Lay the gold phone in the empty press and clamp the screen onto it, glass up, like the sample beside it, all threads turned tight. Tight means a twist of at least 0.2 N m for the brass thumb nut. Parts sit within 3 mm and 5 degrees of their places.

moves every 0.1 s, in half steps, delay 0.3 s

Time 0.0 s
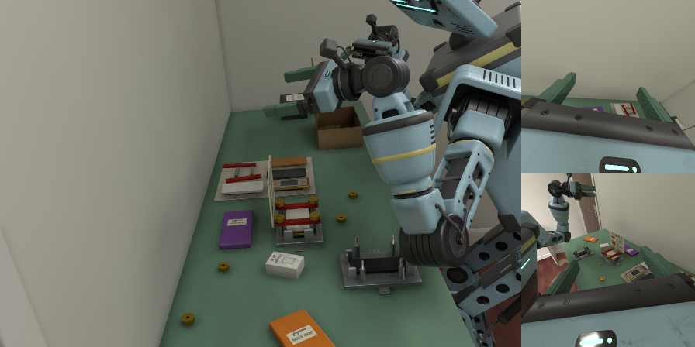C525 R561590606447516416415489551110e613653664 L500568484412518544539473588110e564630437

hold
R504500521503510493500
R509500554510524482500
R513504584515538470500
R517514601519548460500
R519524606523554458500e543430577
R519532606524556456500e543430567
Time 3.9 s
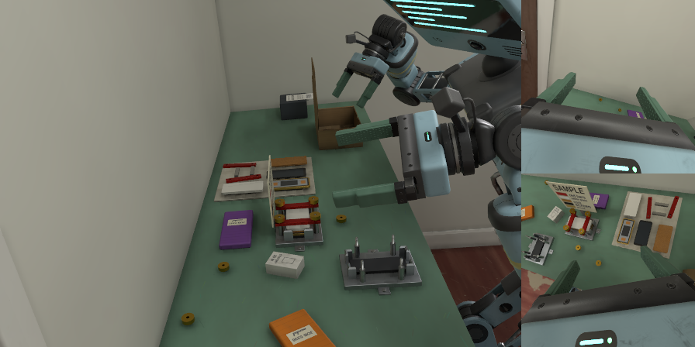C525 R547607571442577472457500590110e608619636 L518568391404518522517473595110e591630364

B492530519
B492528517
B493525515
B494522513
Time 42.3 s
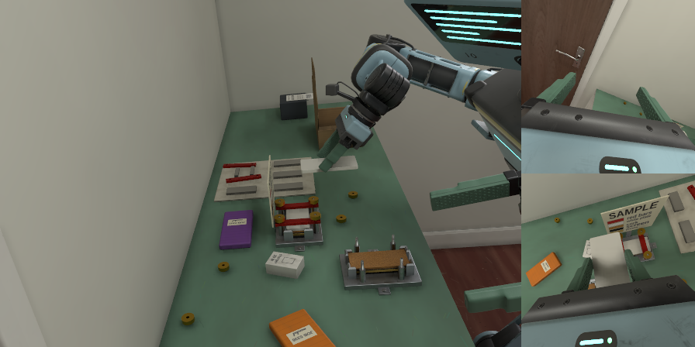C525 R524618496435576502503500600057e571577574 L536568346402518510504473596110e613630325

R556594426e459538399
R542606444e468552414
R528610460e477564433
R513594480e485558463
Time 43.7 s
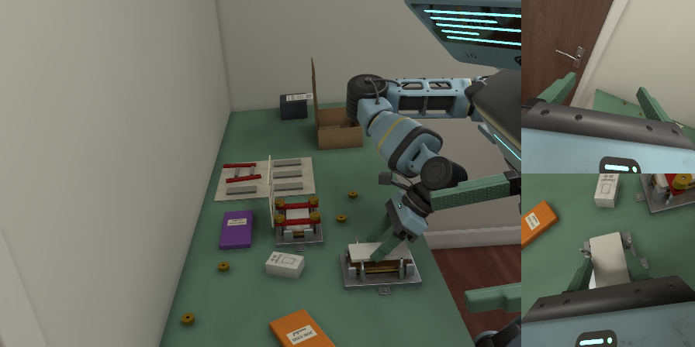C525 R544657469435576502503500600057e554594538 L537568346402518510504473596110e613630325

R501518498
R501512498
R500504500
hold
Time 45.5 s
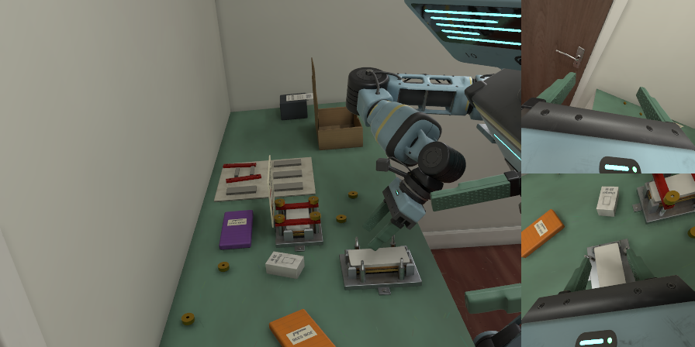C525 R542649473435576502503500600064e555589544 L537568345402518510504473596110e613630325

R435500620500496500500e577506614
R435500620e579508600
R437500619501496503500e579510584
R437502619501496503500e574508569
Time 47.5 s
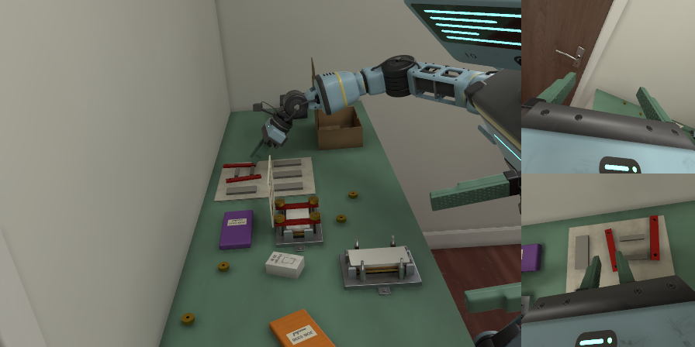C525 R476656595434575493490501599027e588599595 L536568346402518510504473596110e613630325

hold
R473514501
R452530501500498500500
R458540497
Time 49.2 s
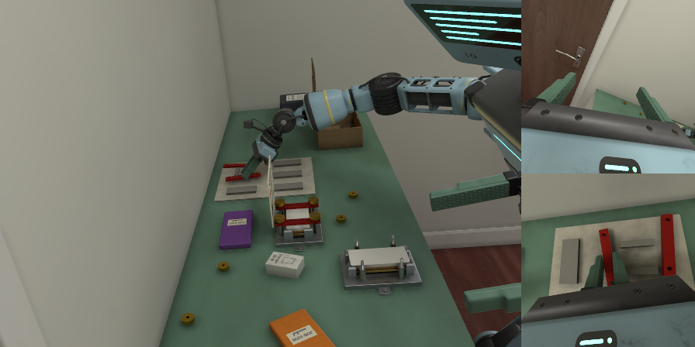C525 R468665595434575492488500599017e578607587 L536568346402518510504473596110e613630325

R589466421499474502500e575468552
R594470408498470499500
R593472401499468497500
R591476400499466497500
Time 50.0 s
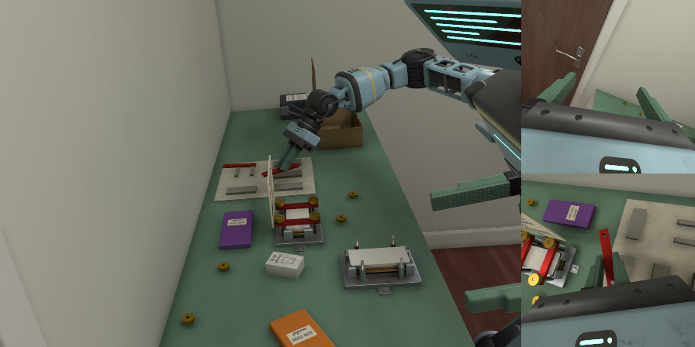C525 R501650564441575470455500589017e604596604 L537568346402518510504473596110e613630325

R586488391498460499500e509494504
R585488389500460500500e498494499
R585490389500462500500e487494494
R584490388498462499500e475492491
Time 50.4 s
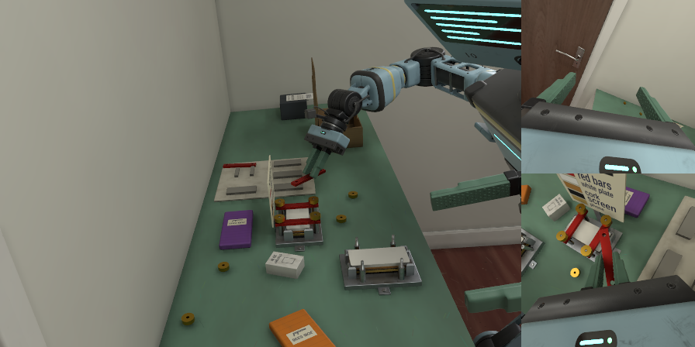C525 R519646541451575455433500574017e611596606 L537568346402518510504473596110e613630325

R582492387499462497500e464490487
R581494385501462498500e449484478
R578494386500464500500
R576494385498466499500
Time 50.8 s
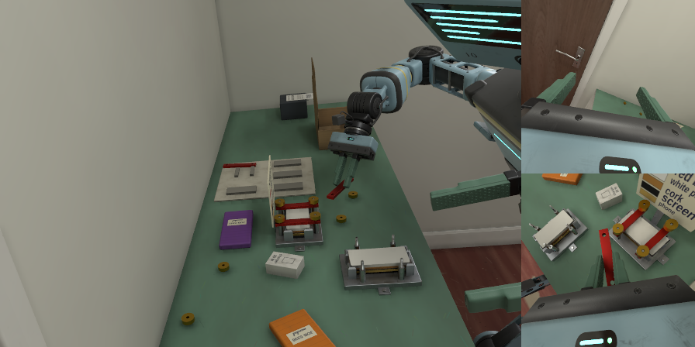C525 R538644517465574443415501553017e609595606 L537568346402518510504473596110e613630325

R574496384498468499500
R566498383500468500500e407474433
R559500380500470500500e399474412
R524506404500474500500e418490423
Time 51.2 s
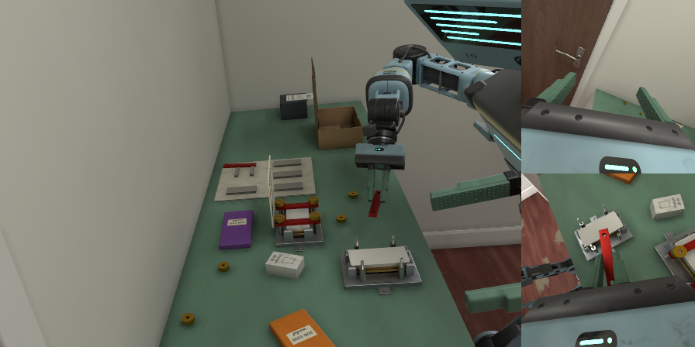C525 R554642492482575436404502529017e596591600 L537568346402518510504473596110e613630325

R475514443498476499500e446510448
R457530479498484499500e474522475
R473546497e488526493
R493542501
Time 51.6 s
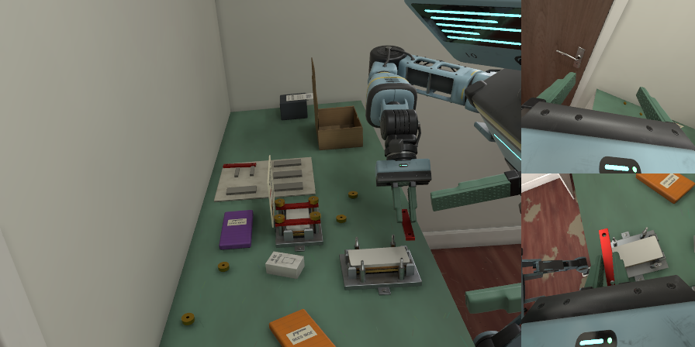C525 R563643470496575434400501508017e576587584 L537568345402518509504473596110e613630325

R499520502500500500500
R499504502
hold
hold
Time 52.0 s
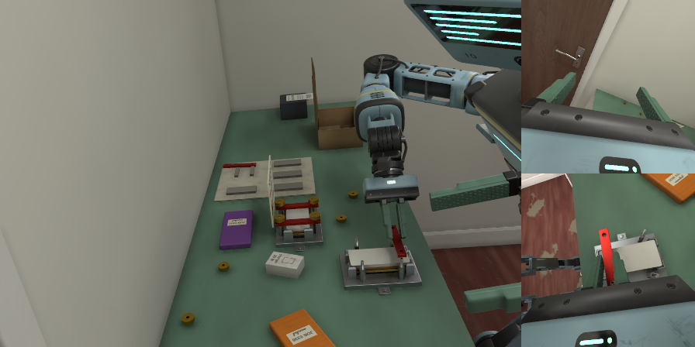C525 R558651469499574433400502503017e572592580 L536568346402518510504473596110e613630325

R500502500
R501506503502500501500
R501510503503500499500
R502512501
R500518500
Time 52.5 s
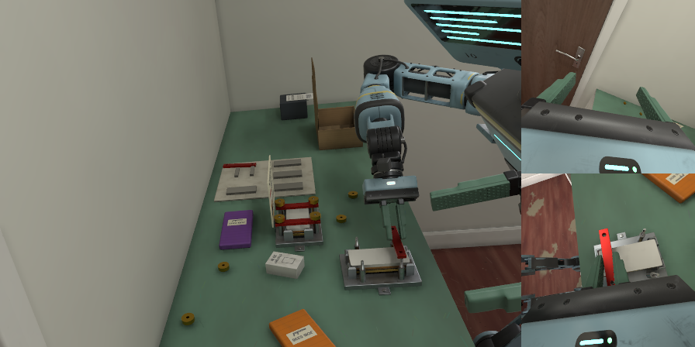C525 R558651469499574433400502503017e572592580 L537568346402518510504473596110e613630325

R500524500
R500524500
R500518500
R500512500
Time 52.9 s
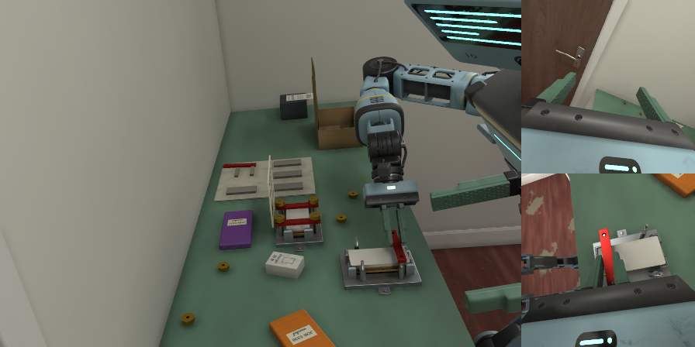C525 R558655469500575434400502503017e572594580 L537568346402518510504473596110e613630325

R500508500
hold
hold
R500502500500500500510
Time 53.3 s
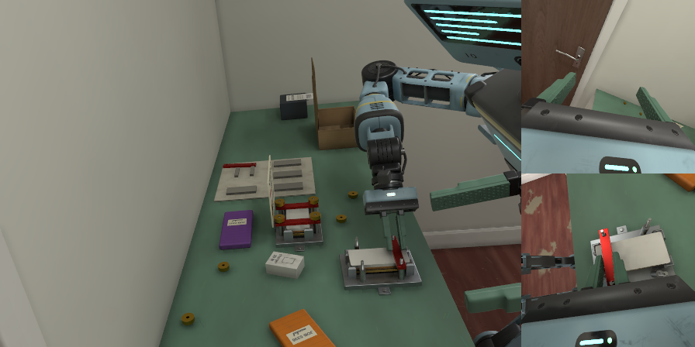C525 R558658469500575434400502503017e571596579 L537568346402518510504473596110e613630325

R500502500500500500509
hold
hold
hold
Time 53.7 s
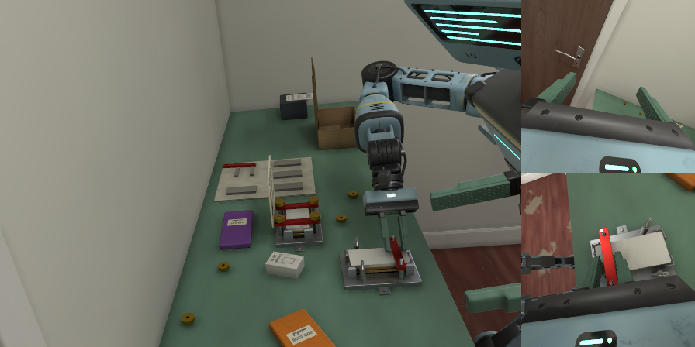C525 R558659469500575433400502503027e571597579 L537568346402518510504473596110e613630325

hold
R502476501
R498450504500502500500e509466510
R484430521500514500500e523452523
R468422543500528500500
R449428572500540500500
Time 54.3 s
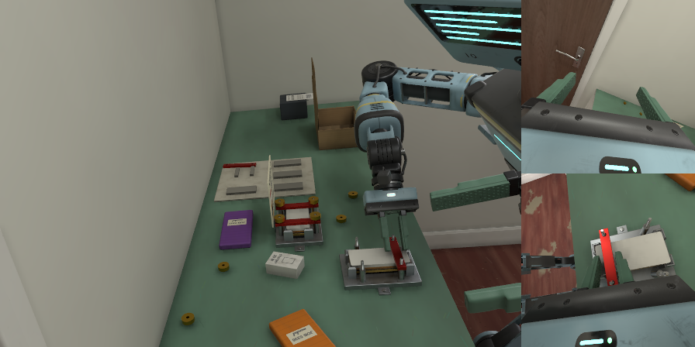C525 R558655469500575434400502503026e572593580 L536568346402518510504473596110e613630325

R432446597502548501500
R422462608502552501500
R421474612502554501500e567496551
R419484615502556501500e558500538
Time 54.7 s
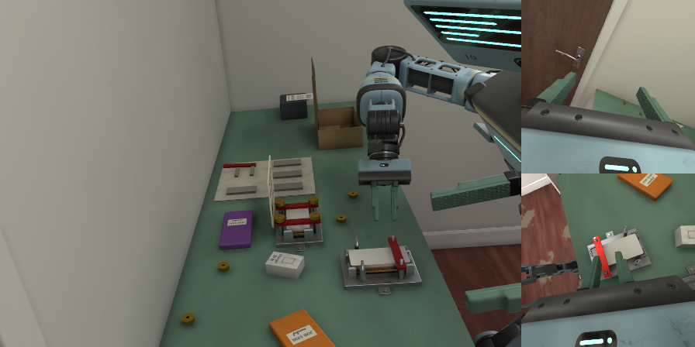C525 R551642478487575435402502521026e580587587 L537568345402518510504473596110e613630325

R420490618502556501500e550504530
R423498617501552498500e542506525
R427500608500546500500
R443506586502534501500
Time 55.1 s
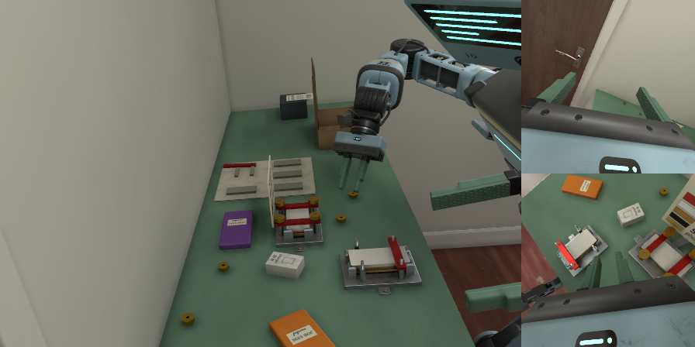C525 R535636502463576446418501558026e594586598 L537568346402518510504473596110e613630325

R461510559502522501500
R480506531
hold
R500500500
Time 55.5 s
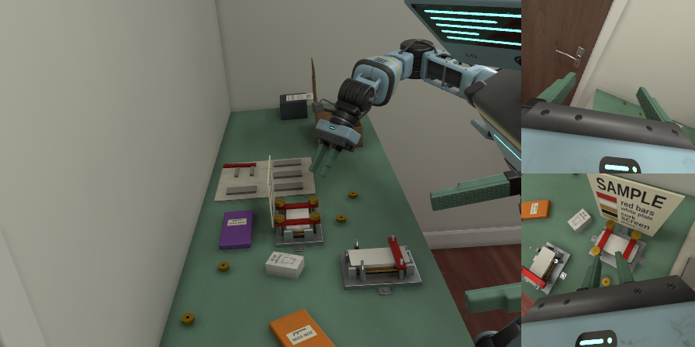C525 R520636525448576462442501581026e601589602 L537568346402518510504473596110e613630325

hold
hold
hold
B504499500
B516497500
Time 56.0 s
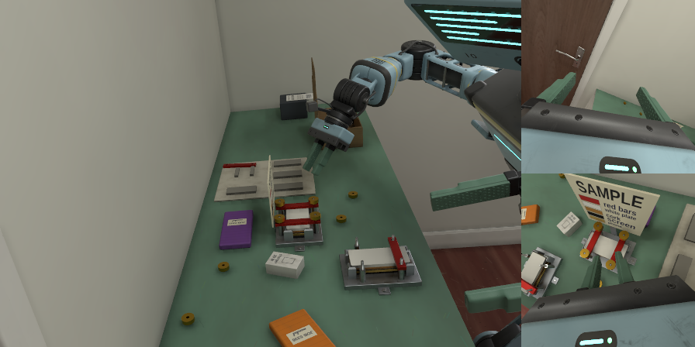C525 R517637529446576465445500584026e602589602 L537568346402518510504473596110e613630325

B528495500
B531495500
B523496500
hold
hold
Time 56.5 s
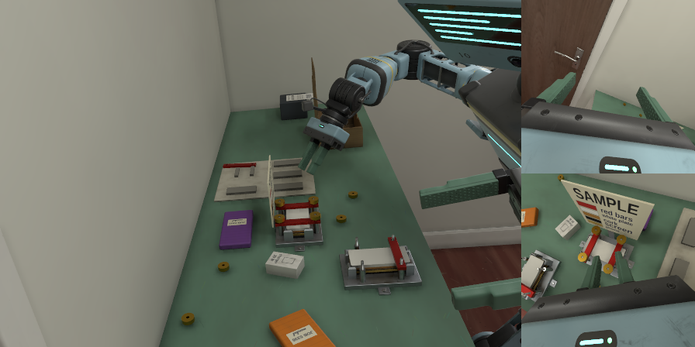C525 R512636530446576465445500584026e596589604 L532567347402518510504473596110e607630327

hold
hold
hold
hold
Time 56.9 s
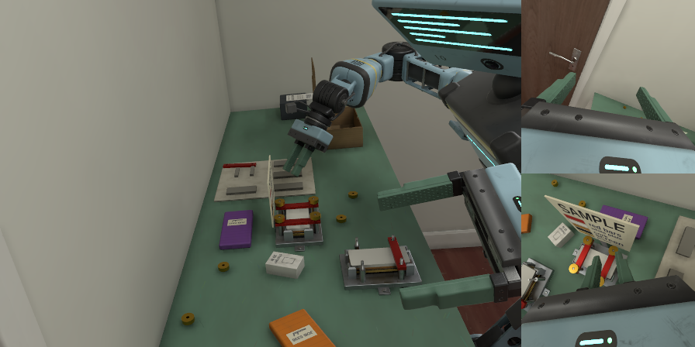C525 R505637531446576465445500584026e590589605 L525568348402518510504473596110e601630328

hold
hold
Re501486498
Re500476496
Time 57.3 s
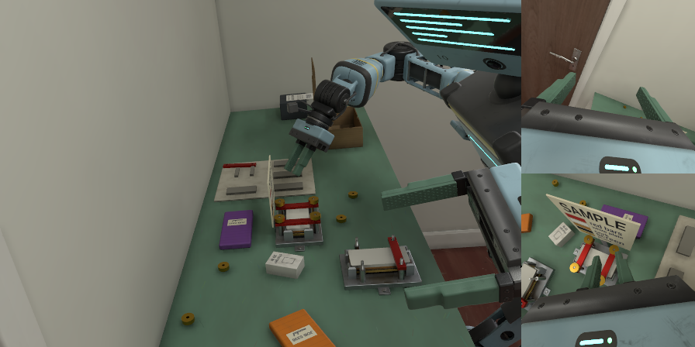C525 R505637531446576465445500584026e590589605 L525568348402518510504473596110e602630328

Re502474496
Re501468494
Re500464491
R499498497e500464491
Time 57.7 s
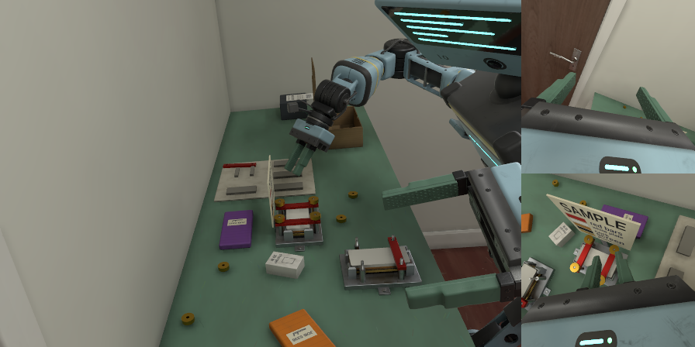C525 R506637531446576465445500584026e590587605 L525568348402518510504473596110e602630328

Re498464488
Re500464489
Re502464490
hold
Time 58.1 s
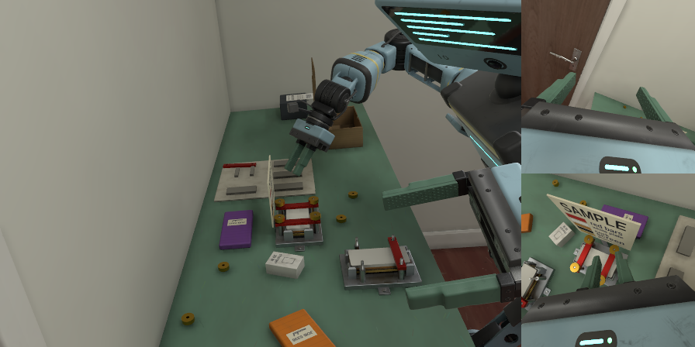C525 R506637531446577465445500584026e590580603 L525568348402518510504473596110e602631328

hold
hold
hold
R487498534500506500500e513522515
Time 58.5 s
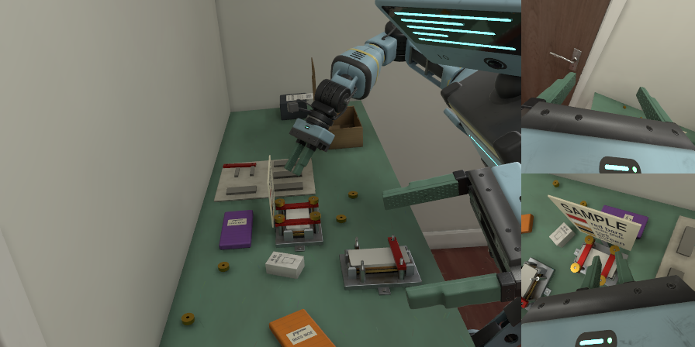C525 R506637531446576465445500584026e590573601 L525568348402518510504473596110e602630328

R473496571500512500500e524544526
R463500600500520500500e528558530
R459504615500524500500e526564526
R456510622500528500500e522556520
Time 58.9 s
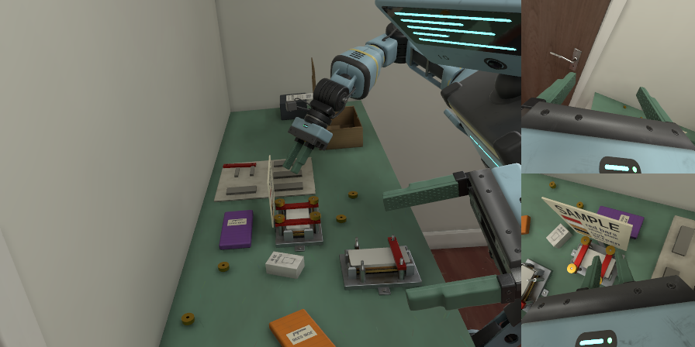C525 R504636536445577466448500585026e591575602 L525568348402518510504473596110e602630328

R456516622499530502500
R456520621499532502500
R456522621500532500500
R456526616500532500500
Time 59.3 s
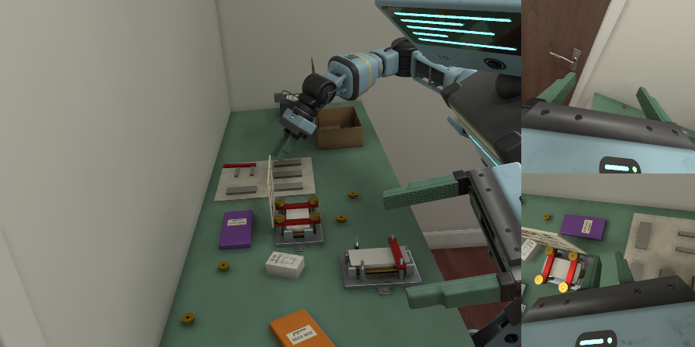C525 R495638560440576477464500593026e597587607 L525568348402518510504473596110e602630328

R457532614501532503500e479504493
R459538615501532503500e476498490
R459542613502530501500
R462550603500526500500
